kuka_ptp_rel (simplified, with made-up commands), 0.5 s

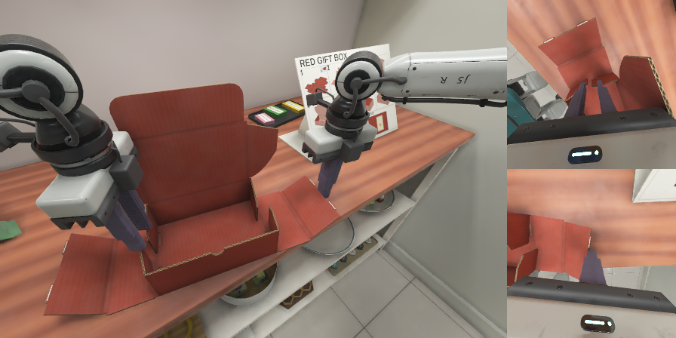R joints 122 55 -119 109 -74 82 -136, 432 -275 40, 1 -1 -100, 8 -100 1, 0. L joints 134 26 -124 111 -57 68 -34, 399 109 79, 3 -1 -100, 98 -18 3, 27. Torso joints 255. Base. Camera 150 -24 394, 74 -21 -64, -28 -96 0

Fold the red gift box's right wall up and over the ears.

R: PTP_REL {A1 2.23, A2 -9.26, A3 4.30, A4 -0.92, A5 6.14, A6 1.53, A7 7.70}
L: PTP_REL {A1 0.03, A2 0.00, A3 0.03, A4 -0.05, A5 0.06, A6 0.07, A7 -0.04}
L: GRIP(27.1)
